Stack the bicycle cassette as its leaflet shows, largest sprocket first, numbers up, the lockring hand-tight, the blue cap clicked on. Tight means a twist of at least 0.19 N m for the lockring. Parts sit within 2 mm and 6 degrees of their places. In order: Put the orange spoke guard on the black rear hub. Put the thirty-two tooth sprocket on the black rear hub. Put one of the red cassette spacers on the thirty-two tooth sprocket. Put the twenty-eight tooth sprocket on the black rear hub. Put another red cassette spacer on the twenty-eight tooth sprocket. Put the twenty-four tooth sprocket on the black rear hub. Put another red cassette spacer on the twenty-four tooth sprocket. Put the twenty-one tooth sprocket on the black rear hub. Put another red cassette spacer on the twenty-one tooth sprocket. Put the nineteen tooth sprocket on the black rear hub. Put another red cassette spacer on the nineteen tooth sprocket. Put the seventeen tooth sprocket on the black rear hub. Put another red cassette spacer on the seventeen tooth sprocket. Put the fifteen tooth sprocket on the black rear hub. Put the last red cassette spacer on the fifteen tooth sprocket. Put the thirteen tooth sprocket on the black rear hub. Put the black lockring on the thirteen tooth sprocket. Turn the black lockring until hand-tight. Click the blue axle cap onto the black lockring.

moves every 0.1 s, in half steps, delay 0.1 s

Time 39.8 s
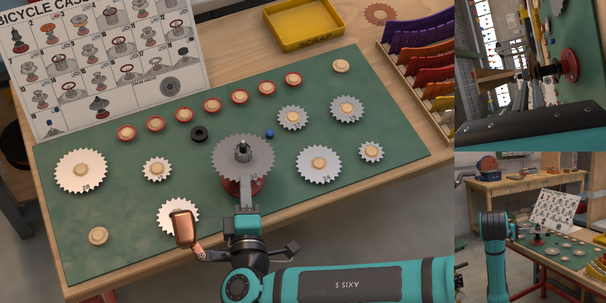C557 R500763405499500600500600500010

R501512496
R501508488
R502504479
R501498469
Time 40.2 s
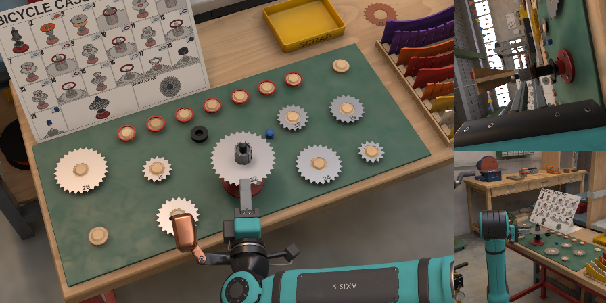C557 R500765404499500600500600500012

R502498468
R501498477
hold
hold
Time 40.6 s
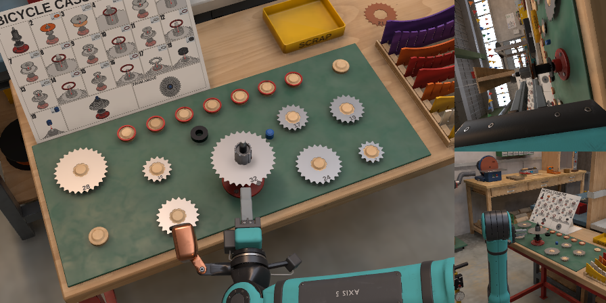C557 R500765399499500600500600500012

hold
R497478493
R491458492497500501505
R473446504483494496500
R453450524468490491506
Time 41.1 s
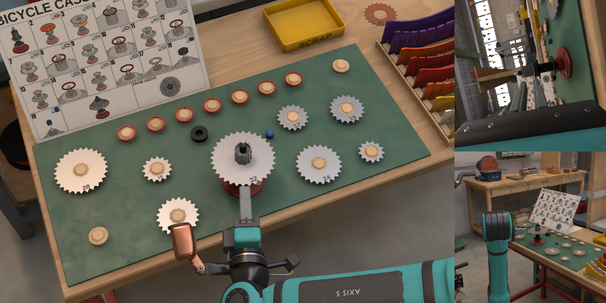C557 R499761399499501600500600499017

R429470549454484486500
R415492566445482482505
R409510576440480482500
R407514578440480482506
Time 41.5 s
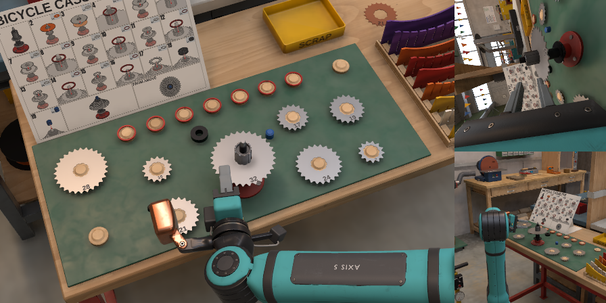C557 R489756406492526596509596475028

R407514578440478482500
R409514576440478482506
R410514574439480483500
R411512573439480483506
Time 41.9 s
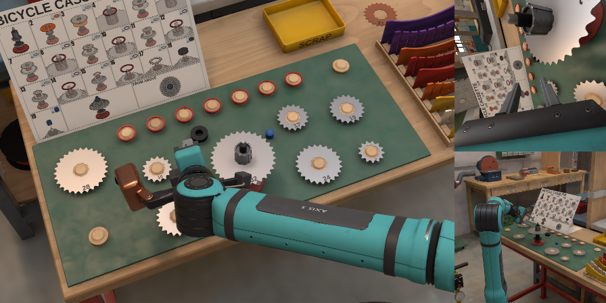C557 R472759420487561578526578444040

R411510573440480482500
R414508572440480482506
R414510572440480482500
R416512569437480482507
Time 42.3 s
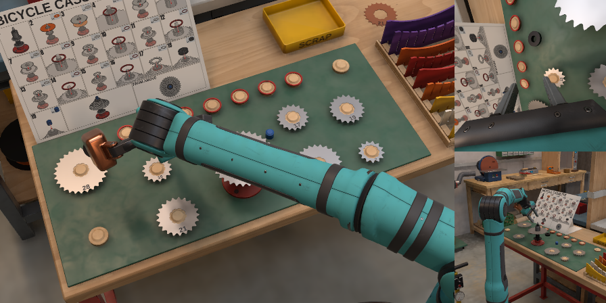C557 R453762435489589544544544422052

R423522562436480481500
R432536556437480480500
R447556544455486485500
R463574533
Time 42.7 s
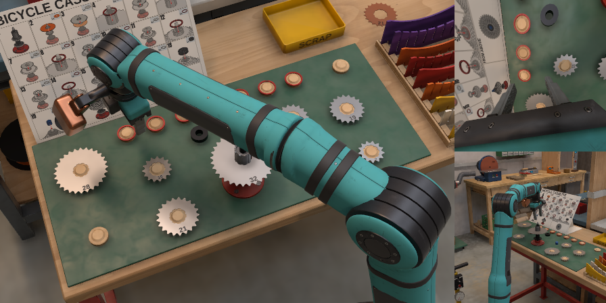C557 R439767447498600506557506418059

R482572517
R494562506
R499544502
R500530500
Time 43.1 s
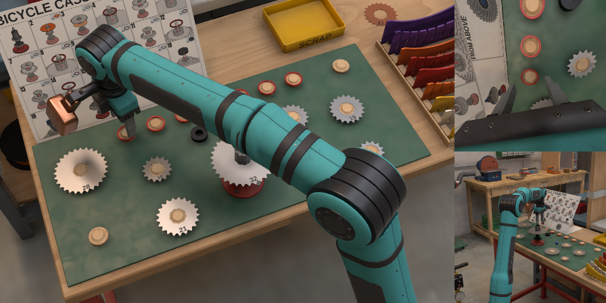C557 R435780450500600500559500419059

R501514498
hold
hold
R503496499
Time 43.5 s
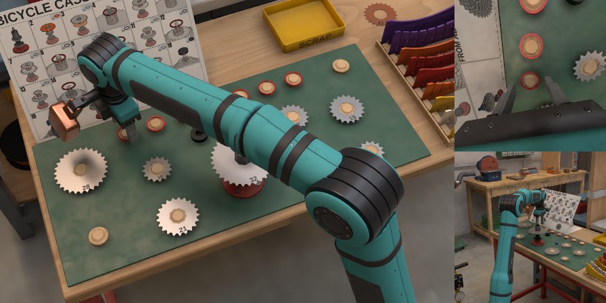C557 R435783450500600500558500419059

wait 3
R503508499
R503516499499500502500
R503518499
R501512498
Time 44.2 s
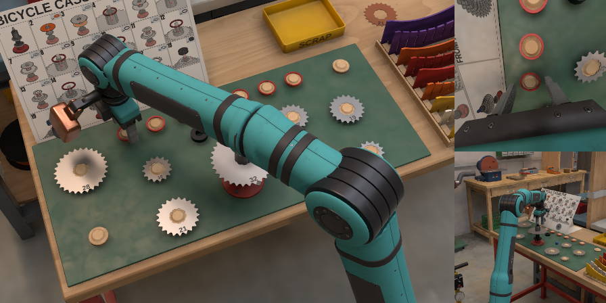C557 R435785451500600500558500419059

hold
hold
hold
R504498498500500500460
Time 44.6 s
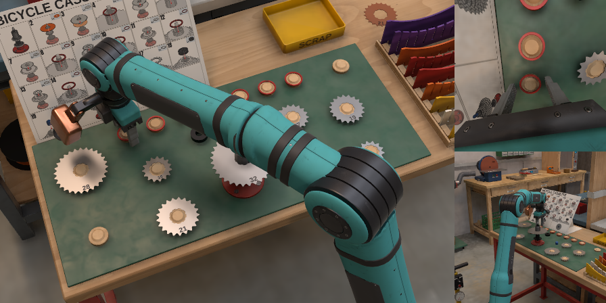C557 R435787450500600500558500419059

R504498498500500500460
R503498499500500500460
R501496498500500500490
R501496498500500500490
R501496498500500500490
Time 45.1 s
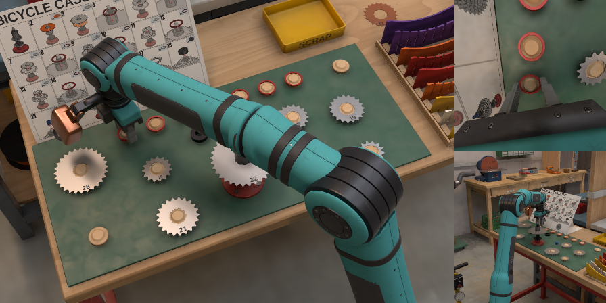C557 R435787450500600500558500419041

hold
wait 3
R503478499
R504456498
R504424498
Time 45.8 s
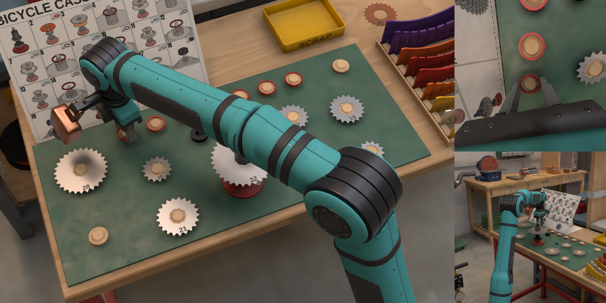C557 R435784450500600500558500419041

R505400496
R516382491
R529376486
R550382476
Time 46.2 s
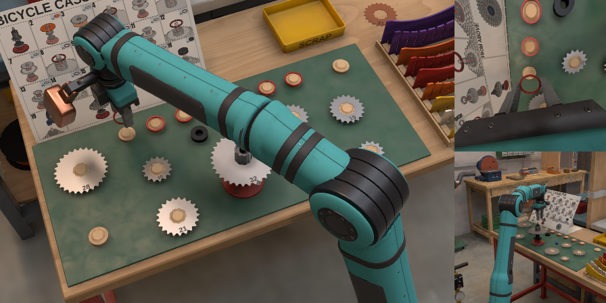C557 R437765449500600500558500419041

R568394466
R589416456
R605436450
R616460445
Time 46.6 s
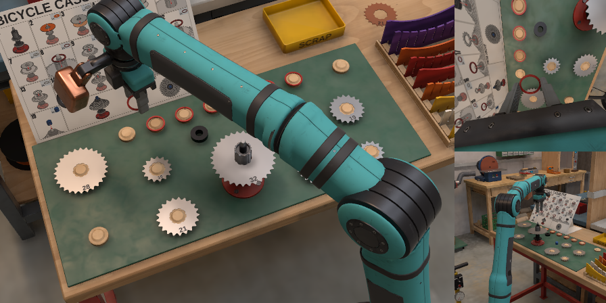C557 R451749443499600500559500419041

R618476442
R619488440
R621492441
R624492441
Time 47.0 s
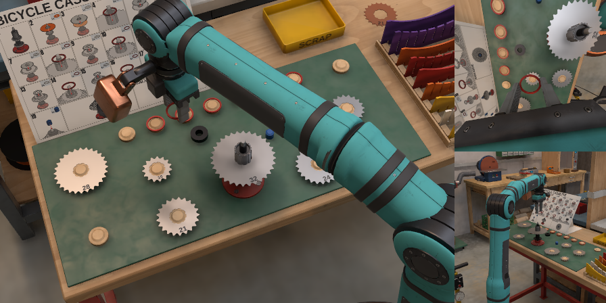C557 R470746434499600500559500419041

R621492441
R615494442
R605502447
R579522461
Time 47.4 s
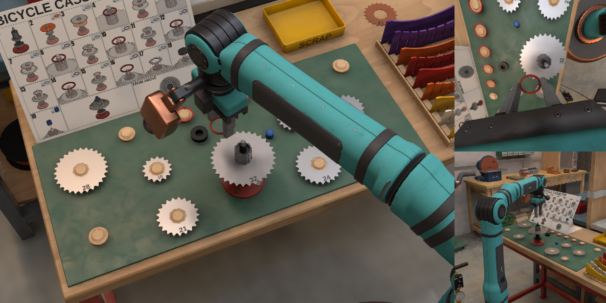C557 R491745424499600500559500419041

R547542476
R521556490
R508556496
R502536497
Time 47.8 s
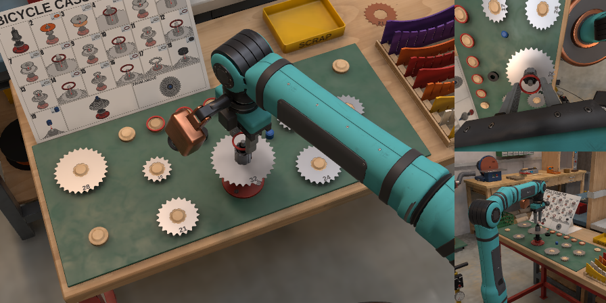C557 R500753420500600499558500419041

R501514498
hold
hold
R501498498
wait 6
R501500498
R501504498
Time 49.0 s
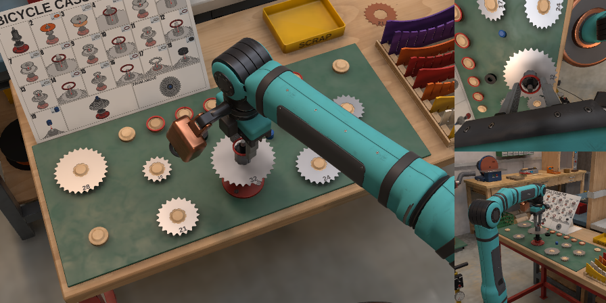C557 R500757420500600500558500419041

R501506498
R501506498
R501504498
R501502498
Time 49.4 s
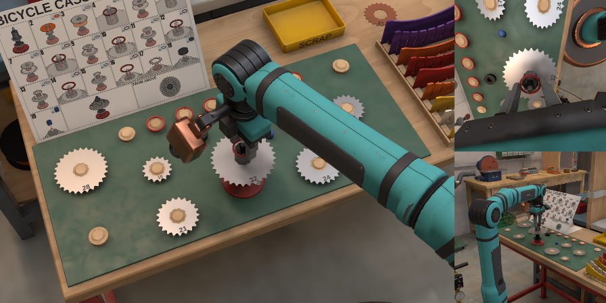C557 R500758420500600500558500419041

R501504498
R501508498
R502510497
R502512497
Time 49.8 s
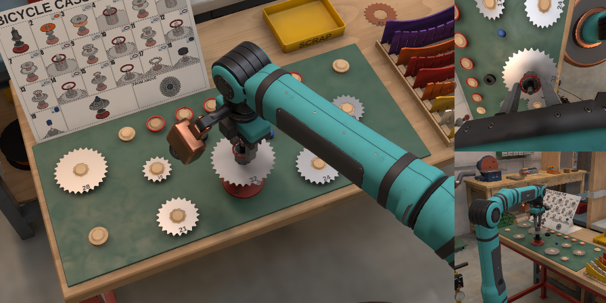C557 R500759420500600500558500419041

R501512498
R501512498
R501510498
R503510499
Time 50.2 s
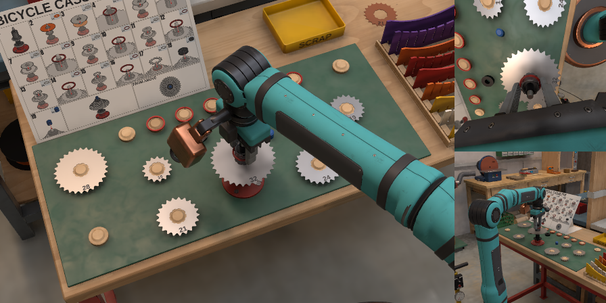C557 R500762420500600500558500419041

R503510499
R501512498
R501512498
R501510498
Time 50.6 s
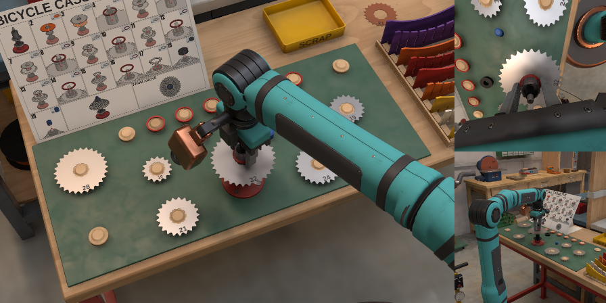C557 R500764420500600500558500419041

R501506498
hold
hold
hold
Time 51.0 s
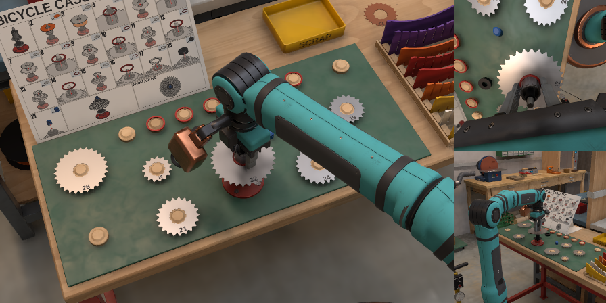C557 R500766420500600500558500419041

R503498499500500500515
hold
hold
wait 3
R501476498
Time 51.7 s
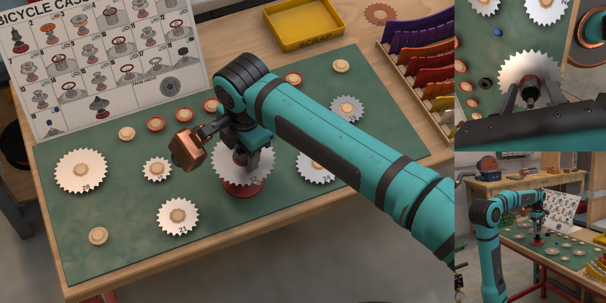C557 R500766420500600499558500419056

R499450497
R495418497
R486406496504500501506
R452426497512508503500
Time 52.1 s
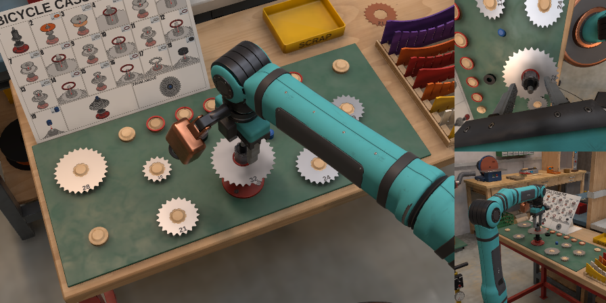C557 R499756420500600500558500419059

R414462496522516507505
R386494494529522510500
R376508492531524511505
R376510492533524512500
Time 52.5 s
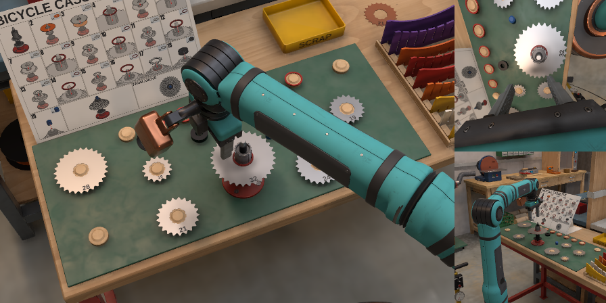C557 R481750419496599516548516414072

R375512493531524511505
R375512493533522512500
R376512492531522511505
R377512493533522512500
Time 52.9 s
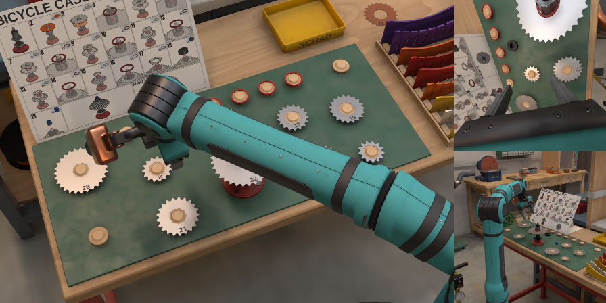C557 R461752418494594533535533412082

R377512493531522511505
R379510491533522512500
R379510491531522511506
R381514491533522512500
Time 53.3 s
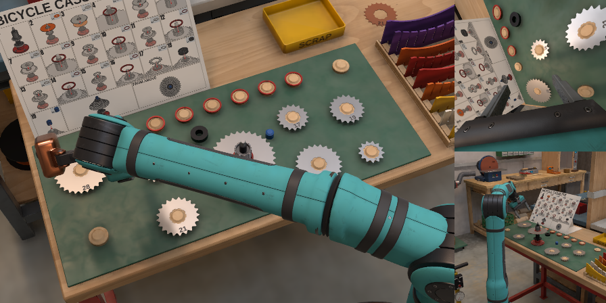C557 R436755416495584554518554418093

R385520493533522512503
R402532495536520512500
R425544498538516508500
R450554500540510505500
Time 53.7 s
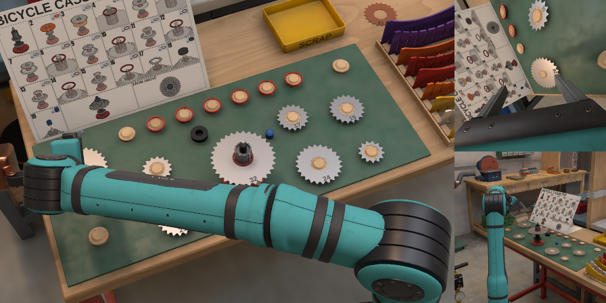C557 R417760415498571571503571429096

R467560499541504503500
R481558499535500502500
R492550502529498500500
R499536502517500499500
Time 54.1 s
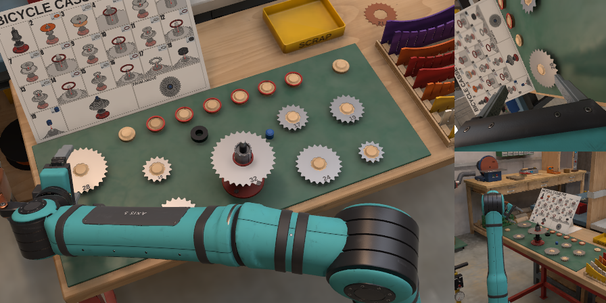C557 R412770416499555584501584445096

R502526501
hold
hold
R503498499
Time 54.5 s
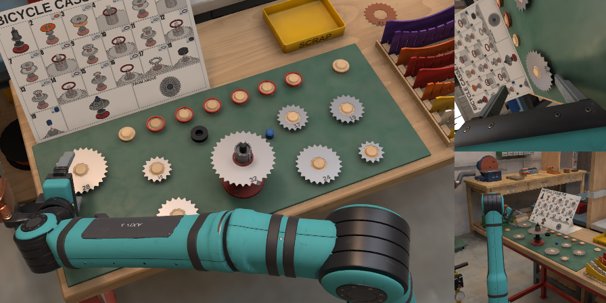C557 R412775416499550587501587450096

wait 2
R502502504
R503506509
R502506516
R502500518502500501500
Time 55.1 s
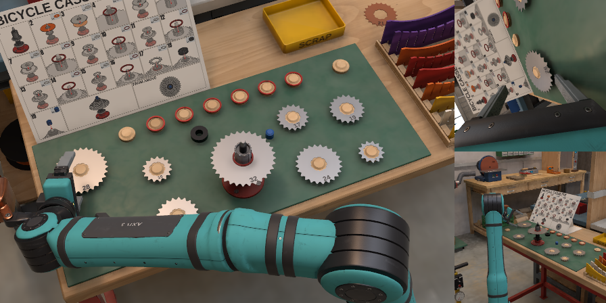C557 R412776417499550586501586450096

R503494521506500502500
R502492523509498501481
R502492516509498501500
R502492508507500500461
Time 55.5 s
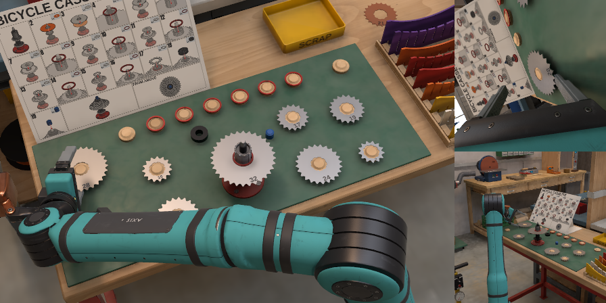C557 R412776421499548588501588452090

R503494499
R502496494503500499470
R503496492
R503496492502500501470
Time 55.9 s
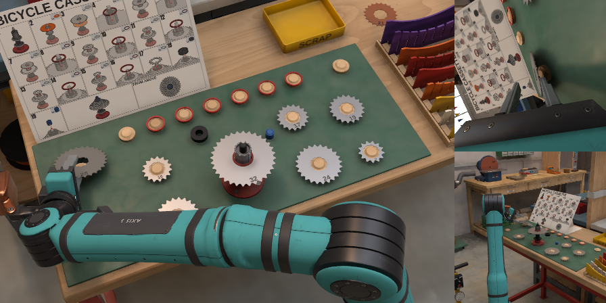C557 R412775422498545589501589455030

R504496491
R502498489503500499500
hold
hold
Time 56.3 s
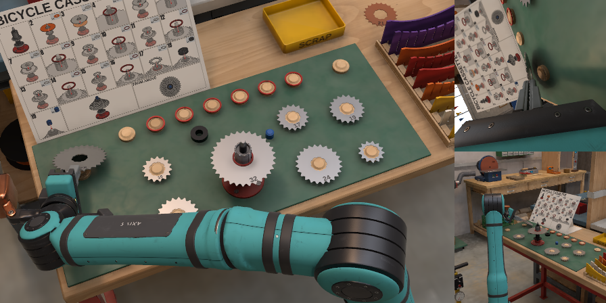C557 R412776420498544590501590456001

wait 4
R504494498
hold
hold
hold
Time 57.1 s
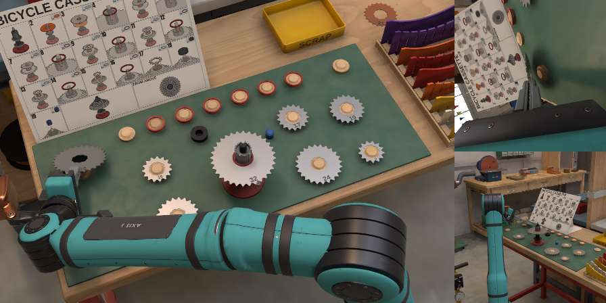C557 R412775420498544590501590456001

R501478498504500501500
R503458499509500501500
R504436501523500501500
R507426500533500501500
